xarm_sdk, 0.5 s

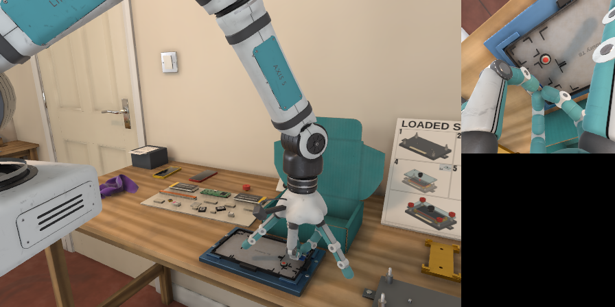R 419 -374 39, 0 2 -100, 99 -17 0, 8, tips 0 -12 132, 109 -35 133, 8 10 132, -7 9 132, -106 -34 135. Base. Camera -210 -449 442, 91 32 -27, 32 -95 -4
arm.set_servo_cartesian([418.8, -373.6, 39.1, -179.9, -1.1, 80.2])
arm.set_gripper_position(41)
arm.move_thumb(0.0, -11.7, 132.1)
arm.move_index(108.8, -35.1, 133.0)
arm.move_middle(7.6, 9.6, 131.9)
arm.move_ring(-6.7, 9.3, 132.3)
arm.move_little(-105.8, -34.1, 135.4)
base.move(0.0, 0.0, 0.0)

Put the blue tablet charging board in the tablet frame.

arm.set_servo_cartesian([420.3, -365.7, 20.8, -179.8, -1.1, 78.7])
arm.set_gripper_position(31)
arm.move_thumb(0.0, -11.0, 131.7)
arm.move_index(109.1, -35.1, 133.0)
arm.move_middle(6.8, 9.0, 131.5)
arm.move_ring(-5.8, 8.4, 131.7)
arm.move_little(-105.7, -34.0, 135.5)
base.move(0.0, -0.1, 0.0)
